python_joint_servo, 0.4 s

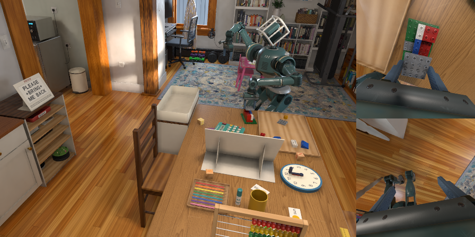R joints -7 129 31 122 -47 84 -136, 321 -266 1054, 0 0 -100, 0 -100 0, 110. L joints 95 67 -103 101 -89 82 104, 446 357 830, -1 0 -100, 94 -34 -1, 63. Torso joints 303. Base. Camera 1613 1900 1768, -30 -82 -49, -94 34 1
right.servo_j([-0.129, 2.257, 0.537, 2.134, -0.817, 1.473, -2.379])
right.gripper.move(0.110)
left.servo_j([1.651, 1.164, -1.796, 1.759, -1.562, 1.424, 1.810])
left.gripper.move(0.063)
torso.move(0.303)
base.move(0.000, 0.000, 0.000)

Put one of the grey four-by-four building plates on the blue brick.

left.servo_j([1.645, 1.166, -1.798, 1.758, -1.566, 1.416, 1.807])
left.gripper.move(0.052)
